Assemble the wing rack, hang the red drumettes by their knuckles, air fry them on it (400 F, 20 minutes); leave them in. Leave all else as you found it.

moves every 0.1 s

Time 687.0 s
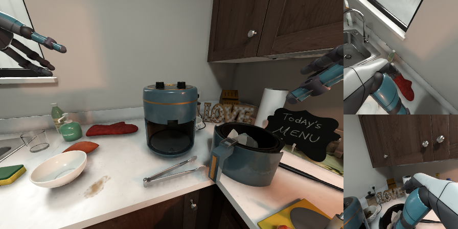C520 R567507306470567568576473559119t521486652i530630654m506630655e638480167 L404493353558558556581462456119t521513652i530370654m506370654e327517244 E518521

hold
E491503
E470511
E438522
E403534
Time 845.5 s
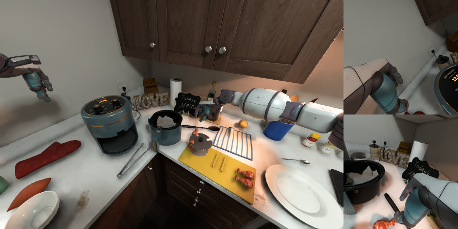C536 R549631414470594483451500587020t521530653i522586655m509554592e634560303 L363556365487597521550524417050t522477653i530407654m506407654e332508227 E500536

R504521506500467500500e463554520
R504520506500467500500e456539525
R503519505500469500500e454521528
R502516504500475500500e459508526
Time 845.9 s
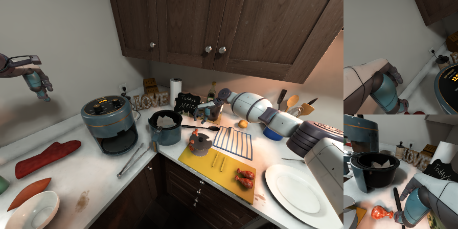C536 R551639416480594472418499558020t521530653i522586655m509554592e618577312 L363556365487597521550524417050t522477653i530407654m506407654e332508227 E500536

R501510503500483499500
R501504502500491499500
hold
hold
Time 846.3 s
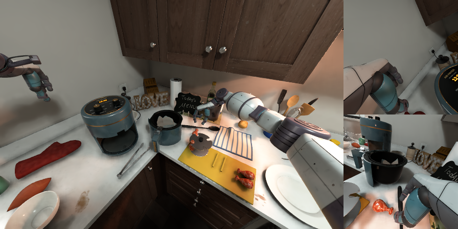C536 R552642417484594469410499544020t521530653i522586655m509554592e610577318 L363556365487597521550524417050t522477653i530407654m506407654e332508227 E500536

R500500500
hold
hold
R496509495498500501500
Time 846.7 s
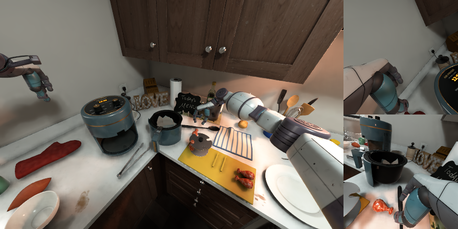C536 R552642417485594469410500544020t521530653i522586655m509554592e610577318 L363556365487597521550524417050t522477653i530407654m506407654e332508227 E500536

R492517490495500502500
R490523487493500503500
R492520490493499503500
R495520494495499502500
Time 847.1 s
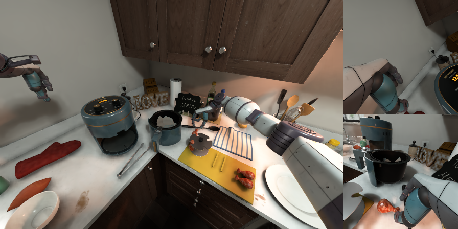C536 R548649412481590462410500544020t521530653i522586655m509554592e607582318 L363556365487597521550524417050t522477653i530407654m506407654e332508227 E500536

R497519497497500501500
R499516499498500501500
R500515500498500501500
R500510501
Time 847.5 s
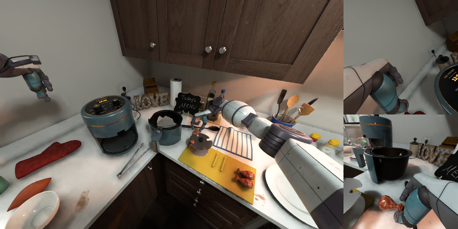C536 R548656411480588458410500543020t521530653i522586655m509554592e602586319 L363556365487597521550524417050t522477653i530407654m506407654e332508227 E500536

hold
hold
hold
R500501499t499504500i500496500
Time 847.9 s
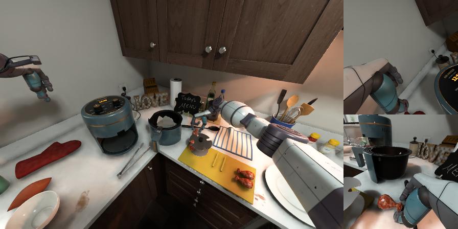C536 R548657412480588458410500543020t522529653i522586655m509554592e601586320 L363557365487597521550524417050t522477653i530407654m506407654e332508227 E500536

Rt499505500i500495500
R499501499i500495500
Rt500505500i501495500
Rt499505500i501495500
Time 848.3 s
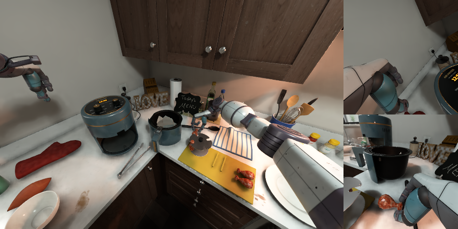C536 R548657411480588458410501543014t522533653i523580655m509554592e602586319 L363556365487597521550524417050t522477653i530407654m506407654e332508227 E500536

Rt499505500i501495500
Rt499506500i500495500
Rt499506499i500495500
Rt499504499i500497499
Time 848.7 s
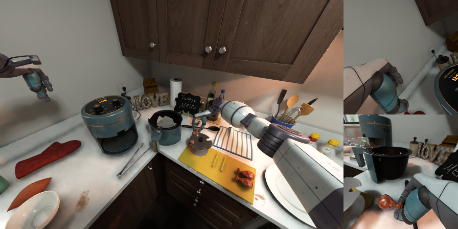C536 R548657411480588458410501543010t523535654i523576656m509554592e602586319 L363556365487597521550524417050t522477653i530407654m506407654e332508227 E500536

Rt499506498i501496498m500500497
Rm500499496
Rt499508498i501494499
R500501500m500500496
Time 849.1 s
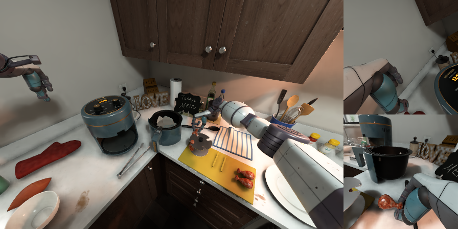C536 R548657411480588458410501543009t523535653i524576655m509554589e602586319 L363556365487597521550524417050t522477653i530407654m506407654e332508227 E500536

hold
Rm500500496
R499499500502500500500
R499497499506500498500m500501497e519495492
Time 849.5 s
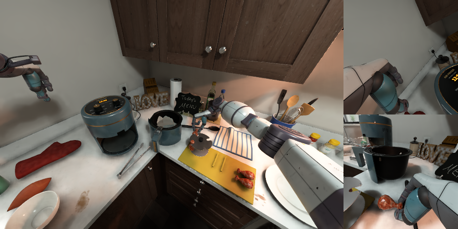C536 R548657411480589459410500543009t522535653i524576655m509554584e603586319 L363556365487597521550524417050t522477653i530407654m506407654e332508227 E500536

R499493497512500494500i501495499
R499488494518500491500t500506499i500496499m500501500
R497483491523500489500t501506499m500500501
R496482488527499488500
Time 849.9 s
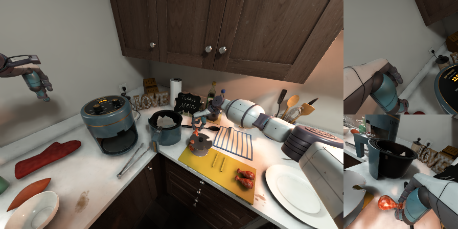C536 R547652410493598483410501543009t521536653i523576655m509555584e618581311 L363556365488597521550524417050t522477653i530407654m506407654e331508227 E500536

R495481487530498487500i501494498
R495483487531498487500t501506499e540479472
R496483487530497487500
R496483485530495488500t501506499i500495499
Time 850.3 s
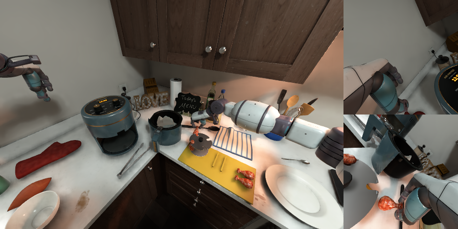C536 R546644407512596525408501540009t521536653i524576655m509555584e634573300 L363556365488597521550524417050t522477653i530407654m506407654e332508227 E500536

R496484484530493488500m500500501
R497485484530492489500i501495499
R498484486529491490500t501505499
R500486486528490492500
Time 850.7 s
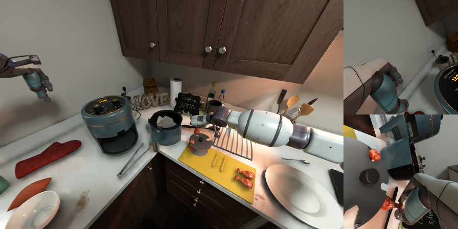C536 R545637402520575563404500530009t522536653i524576655m509555585e643574290 L363556365488597521550524417050t522477653i530407654m506407654e332508227 E500536

R499488487522488494500
R496494487512486497500
R493496490504484499500
R491498489500482500500
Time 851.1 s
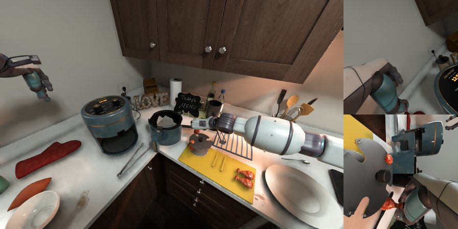C536 R542633397508564577401500510009t522536654i524576655m509555585e648573283 L363556365487597521550524417050t522477653i530407654m506407654e332508227 E500536

R490499489499481500500
R492499491499484500500e500456511
R496499495499488500500t501506499
R498500496499491500500i501494498m500500499e497468510
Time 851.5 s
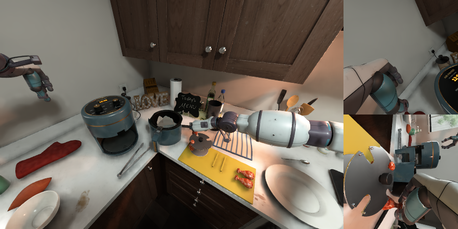C536 R539633394492564577401500489009t522536654i524576655m509555585e649558286 L363557365487597521550524417050t522477653i530407654m506407654e332508227 E500536

R499501497499492500500e498480507
R499504497499491500500
R498502498499491500500t501505499i500495499e500509498
Rm500500501
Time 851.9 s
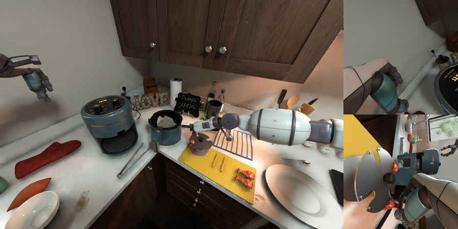C536 R538634392483564575402500478009t522536654i524576655m509555584e649556287 L363557365487597521550524417050t522477653i530407654m506407654e332508227 E500536

hold
R500501499500499500500
hold
hold
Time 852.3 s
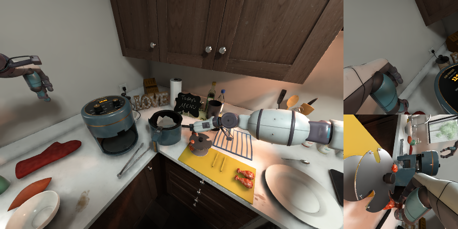C536 R538634392482564575403500477009t522536654i524576655m509555585e649557286 L363557365487597521550524417050t522477653i530407654m506407654e332508227 E500536

R500501500
hold
hold
R501502494
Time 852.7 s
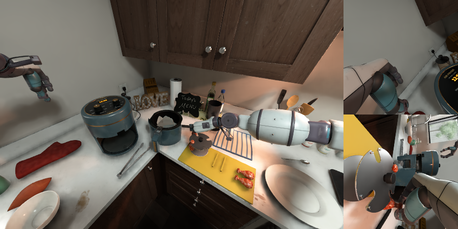C536 R538634392482564575403500477009t522536654i524576655m509555585e649557287 L363557365487597521550524417050t522477653i530407654m506407654e332508227 E500536

R502504489
R503504486
R503501486e506493493
R503500487
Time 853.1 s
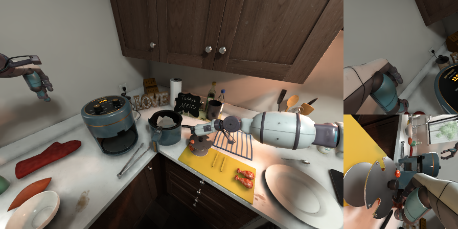C536 R539635387483564575403500477009t522536654i524576655m509555585e650556284 L363556365487597521550524417050t522477653i530407654m506407654e332508227 E500536

R502500489 L500500500
R502501490
R502500490
R503499490
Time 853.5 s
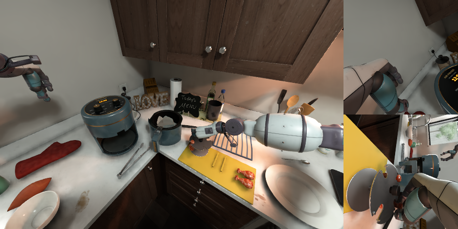C536 R540635382482564575403500477009t522536654i524576655m509555585e652554281 L363556365487597521550524417050t522477653i530407654m506407654e332508227 E500536

R503499491
R502500492
R501501493
R501501495
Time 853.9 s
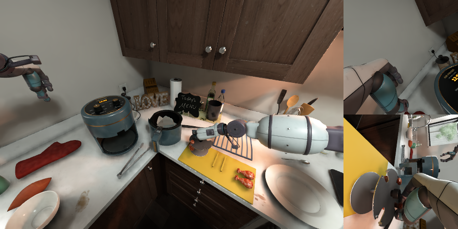C536 R540635379482564575403500477009t522536654i524576655m509555585e654554279 L363556365487597521550524417050t522477653i530407654m506407654e332508227 E500536

R501502497
hold
R500500499
hold
hold
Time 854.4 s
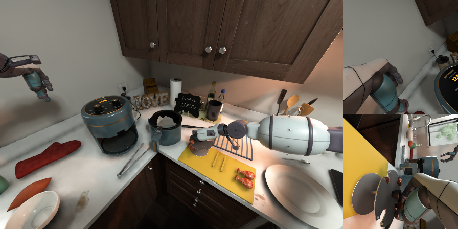C536 R541636379482564575403500477009t522536654i524576655m509555585e654554278 L363556365487597521550524417050t522477653i530407654m506407654e332508227 E500536

hold
Rt500503499i500497499
R500499500t500499500i500499500
R500498500i500501500
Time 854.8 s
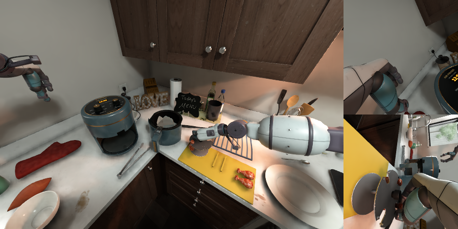C536 R540635379482564575403500477011t522534654i523577655m509555585e654554278 L363556365487597521550524417050t522477653i530407654m506407654e332508227 E500536

Ri500501500
R500497500t500499500i500501500
R500495500i500502500
R500485500t500495500i499506500e501489499
